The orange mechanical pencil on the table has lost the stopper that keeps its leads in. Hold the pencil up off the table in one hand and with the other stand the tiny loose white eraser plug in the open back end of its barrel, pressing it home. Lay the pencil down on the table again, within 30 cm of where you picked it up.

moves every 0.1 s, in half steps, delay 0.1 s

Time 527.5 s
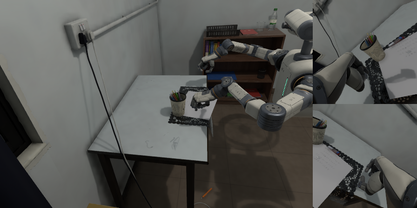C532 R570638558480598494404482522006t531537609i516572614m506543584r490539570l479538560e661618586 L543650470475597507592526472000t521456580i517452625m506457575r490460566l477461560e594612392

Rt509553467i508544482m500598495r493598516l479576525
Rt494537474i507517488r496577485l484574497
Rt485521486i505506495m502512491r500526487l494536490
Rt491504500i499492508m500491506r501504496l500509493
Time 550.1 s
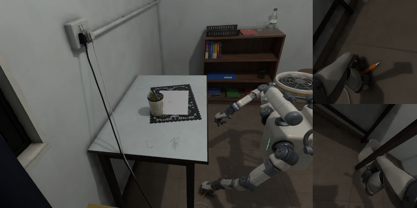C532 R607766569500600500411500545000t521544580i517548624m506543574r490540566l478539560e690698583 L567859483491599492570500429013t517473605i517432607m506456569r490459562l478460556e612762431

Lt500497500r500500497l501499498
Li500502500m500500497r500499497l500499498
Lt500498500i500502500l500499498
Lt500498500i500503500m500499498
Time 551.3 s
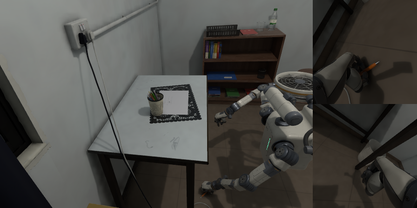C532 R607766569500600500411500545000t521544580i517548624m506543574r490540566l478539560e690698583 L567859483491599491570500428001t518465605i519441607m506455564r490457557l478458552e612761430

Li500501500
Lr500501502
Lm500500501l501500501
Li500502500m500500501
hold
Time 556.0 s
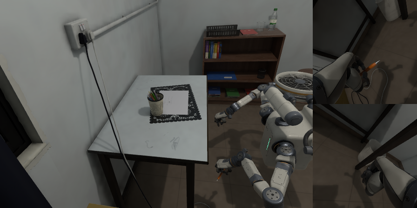C532 R607766569500600500411500545000t521544580i517548624m506543574r490540566l478539560e690698583 L582767455492599490579500439000t518464606i518442608m506456566r490458559l479460553e610714375

R500490500e500490500 L500490500e498490500
R500482500e500482500 L498484500e498482500
R500478500e500476500 L498478500e500476500
R500470500e500470500 L500470500e500470500
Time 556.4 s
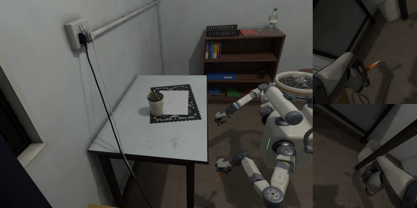C532 R607763569500600500411500545000t521544580i517548624m506543574r490540566l478539560e690695583 L581764455492599490579500439000t518464606i518442608m506456567r490459560l478460554e610711375

R500464500e500466500 L500464500e500466500
R500458500e502464500 L500458500e500462500
R500454500e502460500 L500454500e500458500
R500452500e502456500 L500452500e500456500
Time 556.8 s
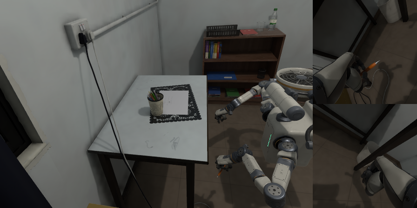C532 R607756569500600500411500545000t521544580i517548624m506543574r490540566l478539560e691689583 L581757455492599490579500439000t518464606i518442608m506456567r490459560l478460554e610705375

R500456500e500456500 L500456500e500456500
R500458500e500456500 L500458500e500456500
R500456500e500456500 L500456500e500456500
R500456502e500456500 L500456500e500458500
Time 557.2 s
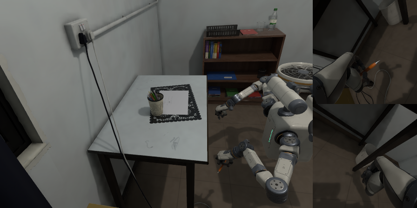C532 R607746569500600500411500545000t521544580i517548624m506543574r490540566l478539560e691680583 L581747455492599490579500439000t518464606i518442608m506456567r490459560l478460554e610696375

R500458502e500456500 L500458500e500456500
R500454500e500456500 L500456500e500454500
R500454498e500456500 L500454500e500454500
R500454500e500454500 L500452500e500454500
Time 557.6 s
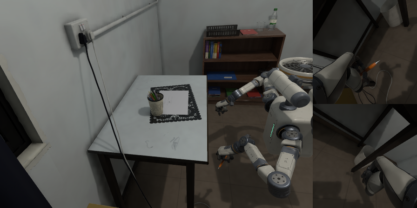C532 R607736569500600500411500545000t521544580i517548624m506543574r490540566l478539560e691670583 L581738455492599490579500439000t518464606i518442608m506456567r490459560l478460554e610686375

R500456500e500454500 L500454500e500456500
R500458500e500458500 L500458500e500458500
R500460500e500458500 L500460500e500458500
R500462500e500460500 L500462500e500460500
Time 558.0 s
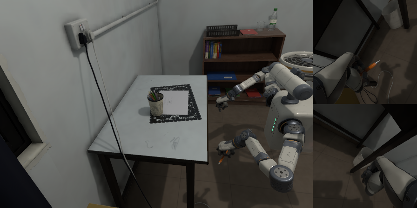C532 R607726569500600500411500545000t521544580i517548624m506543574r490540566l478539560e691658583 L581727455492599490579500439000t518464606i518442608m506456567r490459560l478460554e610674375

R500460500e500462500 L500462500e500462500
R500460500e500460500 L500460500e500460500
R500456500e500458500 L500456500e500458500
R500458500e500458500 L500458500e500458500
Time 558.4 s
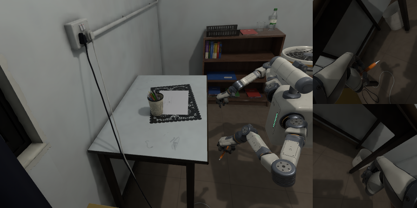C532 R607717569500600500411500545000t521544580i517548624m506543574r490540566l478539560e691650583 L581718455492599490579500439000t518464606i518442608m506456567r490459560l478460554e610665375

R500460500e498458500 L500460500e500458500
R500458500e498456500 L500458500e500456500
R500454500e500454500 L500454500e500454500
R500454500e500454500 L500454500e500454500
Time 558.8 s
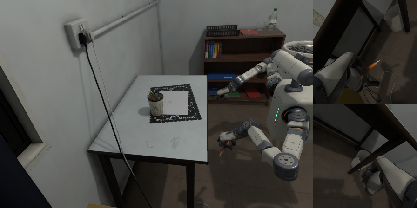C532 R607709569500600500411500545000t521544580i517548624m506543574r490540566l478539560e691643583 L581710455492599490579500439000t518464606i518442608m506456567r490459560l478460554e610658375

R500454500e500454500 L500454500e500454500
R500456500e500456500 L500456500e500456500
R500458500e500456500 L500456500e500456500
R500458500e500456500 L500458500t500499500m500500501r500500501e500458500
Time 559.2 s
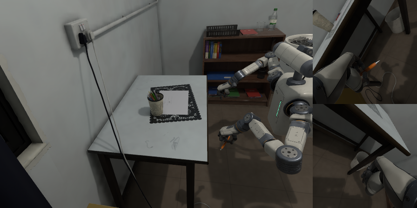C532 R607699569500600500411500545000t521544580i517548624m506543574r490540566l478539560e691633583 L581700455492599490579500439000t518464606i518442608m506456567r490459560l478460554e610649375

R500458500e500458500 L500458500e500458500
R500456500e500460500 L500458500e500458500
R500456500e500456500 L500456500e500456500
R500458500e498456500 L500458500e500456500
